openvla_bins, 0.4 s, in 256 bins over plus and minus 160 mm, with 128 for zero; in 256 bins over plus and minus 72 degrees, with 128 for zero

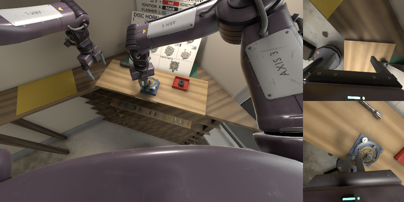R -45 -93 646, 0 50 86, 95 -28 16, 15. L -297 -173 650, 0 50 87, 32 -82 48, 110. Base. Camera 589, 0 -50 -86

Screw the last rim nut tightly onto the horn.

127 128 128 128 87 58 35 128 128 128 128 128 128 255 128 128 128
